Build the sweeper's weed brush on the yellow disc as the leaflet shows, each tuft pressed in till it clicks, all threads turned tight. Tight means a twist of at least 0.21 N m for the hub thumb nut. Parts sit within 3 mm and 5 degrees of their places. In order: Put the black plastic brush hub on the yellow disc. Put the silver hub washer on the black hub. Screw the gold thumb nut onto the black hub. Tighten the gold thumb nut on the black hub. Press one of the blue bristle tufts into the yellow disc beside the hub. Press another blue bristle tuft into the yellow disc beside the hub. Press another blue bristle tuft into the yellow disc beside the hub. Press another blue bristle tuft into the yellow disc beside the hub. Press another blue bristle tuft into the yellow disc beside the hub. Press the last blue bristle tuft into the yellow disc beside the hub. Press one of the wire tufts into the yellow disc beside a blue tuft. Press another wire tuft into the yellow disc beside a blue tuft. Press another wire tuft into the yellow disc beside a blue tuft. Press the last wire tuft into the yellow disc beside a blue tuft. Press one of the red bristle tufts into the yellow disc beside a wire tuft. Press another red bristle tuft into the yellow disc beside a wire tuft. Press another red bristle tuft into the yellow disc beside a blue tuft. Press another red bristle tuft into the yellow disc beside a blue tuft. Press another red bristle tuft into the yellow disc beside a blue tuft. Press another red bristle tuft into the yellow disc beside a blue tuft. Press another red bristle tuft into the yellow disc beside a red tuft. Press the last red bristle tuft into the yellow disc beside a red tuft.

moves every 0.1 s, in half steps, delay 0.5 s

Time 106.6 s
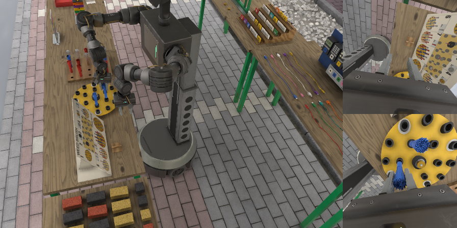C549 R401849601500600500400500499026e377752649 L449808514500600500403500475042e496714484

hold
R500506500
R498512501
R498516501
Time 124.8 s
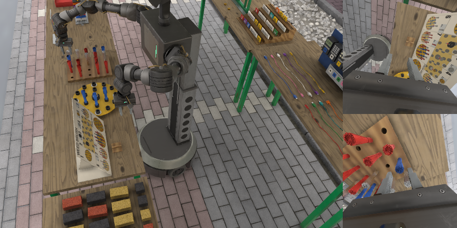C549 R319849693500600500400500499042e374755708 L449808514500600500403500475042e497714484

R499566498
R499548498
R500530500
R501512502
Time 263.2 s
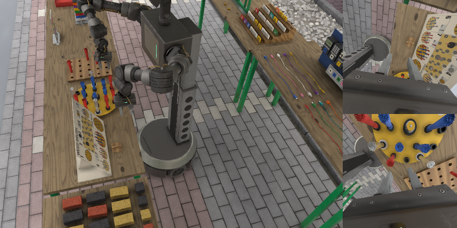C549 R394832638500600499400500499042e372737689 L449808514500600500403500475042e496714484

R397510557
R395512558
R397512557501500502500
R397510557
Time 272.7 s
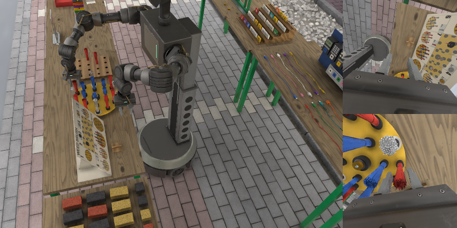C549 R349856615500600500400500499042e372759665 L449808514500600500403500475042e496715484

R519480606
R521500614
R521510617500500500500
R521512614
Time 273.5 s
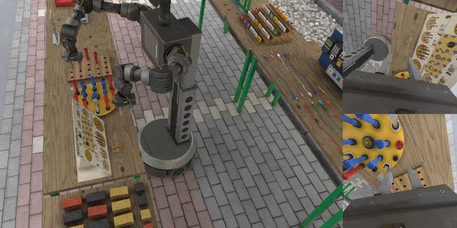C549 R353833637500600500400500499042e372741694 L449808514500600500403500475042e496715484

R521512614
R521512614
R521512614
R523514613
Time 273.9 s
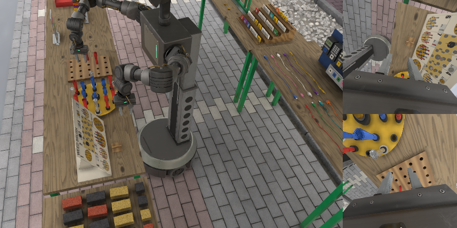C549 R357835659500600500400500499042e377742715 L449808514500600500403500475042e496715484

R521522609
R519532603
R514544576
R509550544
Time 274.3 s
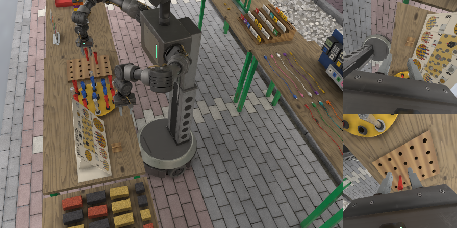C549 R362837682500600500400500499042e387745735 L449808514500600500403500475042e496715484

R502540515
R500526504
R499510498
R502504499
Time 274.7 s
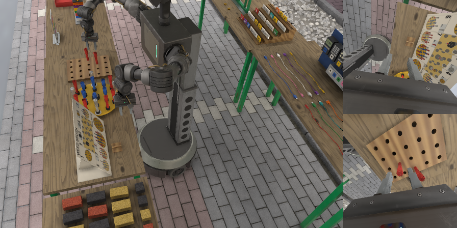C549 R366842703500600500400500499042e398751750 L449808514500600500403500475042e496715484

hold
hold
hold
R499500498
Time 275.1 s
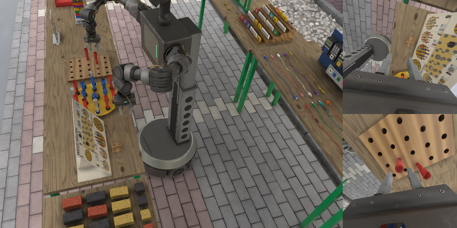C549 R367849706500600500400500499042e399753750 L449808514500600500403500475042e496714484

hold
R500516500
R501544502
R501566502
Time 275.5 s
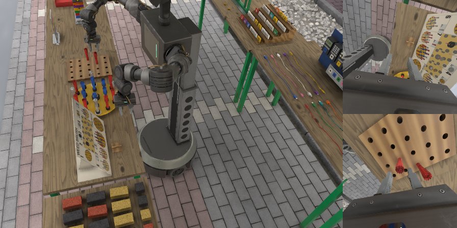C549 R367849706500600500400500499042e399753750 L449808514500600500403500475042e496714484

R500570500
R499556498
R500538500
R500520500
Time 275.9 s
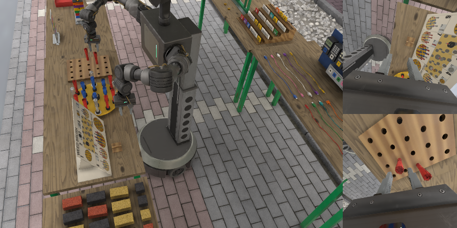C549 R367851706500600500400500499042e398754749 L449808514500600500403500475042e496714484

R503508501
hold
hold
R500500500500500500471
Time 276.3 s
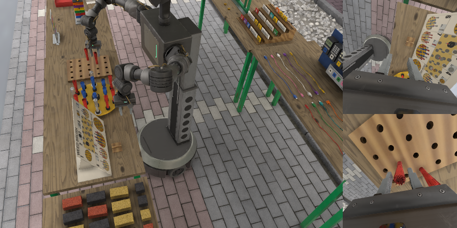C549 R366863706500600500400500499042e395758747 L449808514500600500403500475042e496714484

hold
hold
hold
hold
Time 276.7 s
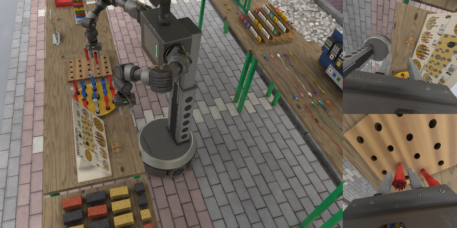C549 R367866706500600500400500499042e395759746 L449808514500600500403500475042e496714484

hold
hold
hold
R501460494
R505424485
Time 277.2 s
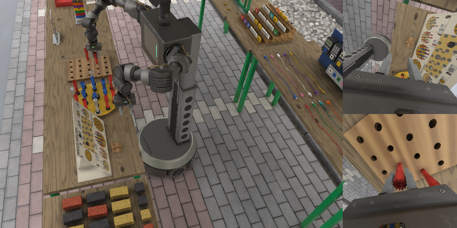C549 R367866706500600500400500499026e395759746 L449808514500600500403500475042e496714484

R514408458
R528420431
R535438405
R539454396
R540470390
R542476389
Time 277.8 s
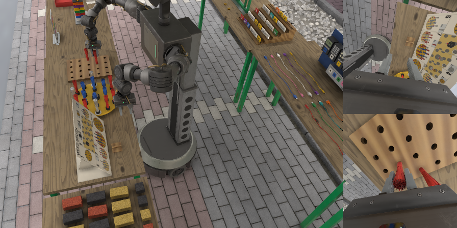C549 R367859705500600500400500499026e396757748 L449808514500600500403500475042e496714484

R544482388e443480397
R544482388
R543480387
R542482385
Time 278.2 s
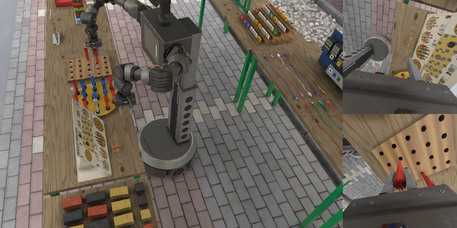C549 R373846689499600500400499499026e390752741 L449808514500600500403500475042e496714484

R541494388
R539510396e476502374
R528534428
R516550462
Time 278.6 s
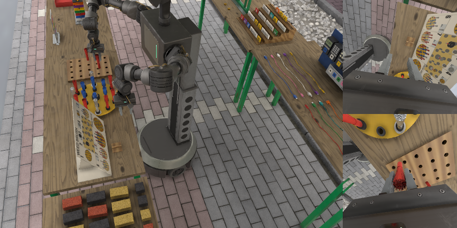C549 R381842667500600500400500499026e379749722 L449808514500600500403500475042e497715484

R507546489
R500528500
R497512502
R500506500
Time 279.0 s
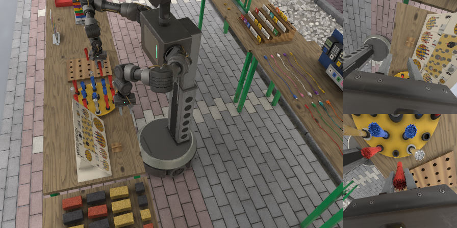C549 R390841643500600501400500499026e371748693 L449808514500600500403500475042e497715484

hold
hold
hold
hold
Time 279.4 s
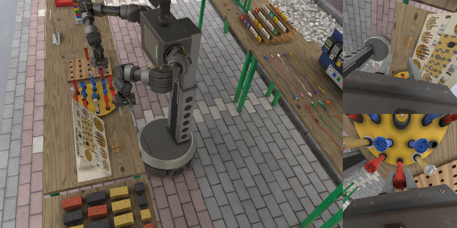C549 R391848640500600500400500499026e371754690 L449808514500600500403500475042e497715484

hold
hold
R500504500
R500510500
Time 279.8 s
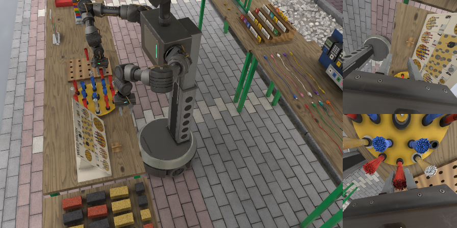C549 R391849640500600500400500499026e371754691 L449808514500600500403500475042e497715484

R501516502
R498520501
R498522501
R500520500
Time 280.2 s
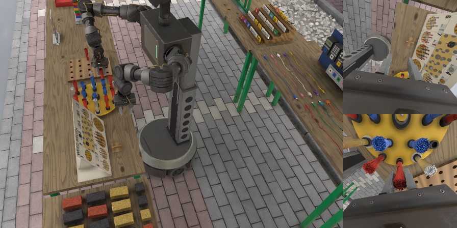C549 R391849640500600500400500499026e371754691 L449808514500600500403500475042e497715484

R502512499
hold
hold
hold
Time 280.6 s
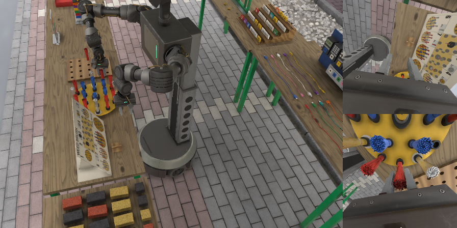C549 R390853640500600500400500499026e371757690 L449808514500600500403500475042e497715484

R500514500
R500526500
R501532502
R501532502
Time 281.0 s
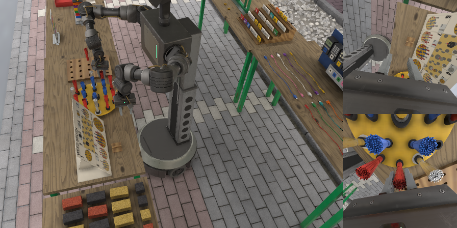C549 R391855640500600500400500499026e371759690 L449808514500600500403500475042e497715484

R500536500
hold
R498524501
R498512501
R498502501
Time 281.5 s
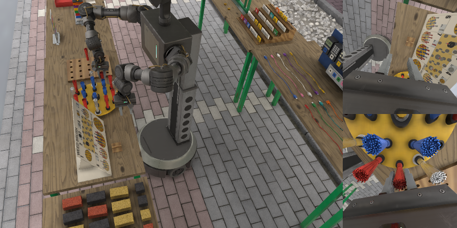C549 R391857640499600499400499499026e371761690 L449808514500600500403500475042e496715484

R500496500
R500494500
hold
hold
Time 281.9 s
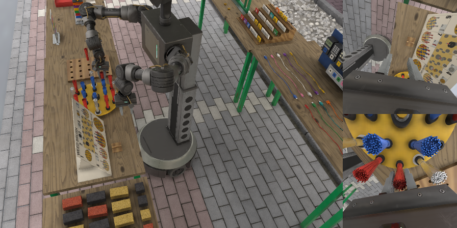C549 R391857640499600499400499499026e371761691 L449808514500600500403500475042e496715484

hold
R500494500500500500516
hold
hold
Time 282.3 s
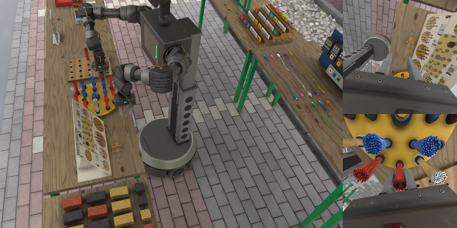C549 R391857640500600500400500499026e371761690 L449808514500600500403500475042e497715484

hold
hold
hold
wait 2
R500460500e498466501
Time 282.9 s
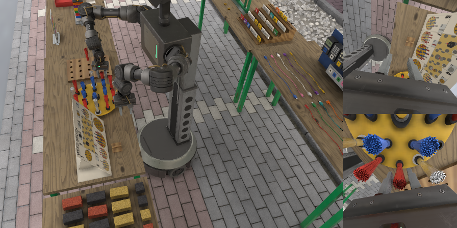C549 R391856640499600500400499499042e371760690 L449808514500600500403500475042e497715484

R500420500e500432507
R494390506e506396513
R491392520e512394530
R472418550e519422568
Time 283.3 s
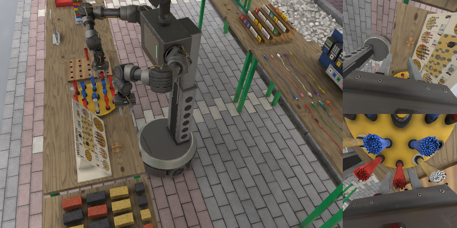C549 R391856640500600500400500499042e371760690 L449808514500600500403500475042e497715484

R453456581e523466606
R440490605e529500619
R436506610e533512618
R438514609e537518609
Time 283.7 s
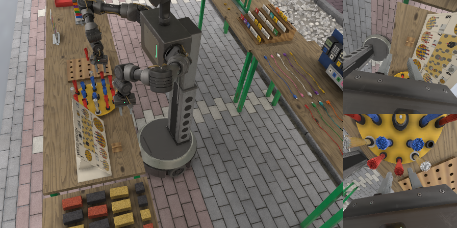C549 R390838641499600500400499499042e372743693 L449808514500600500403500475042e496715484

R438512604
R438510604
R439512603
R439514606
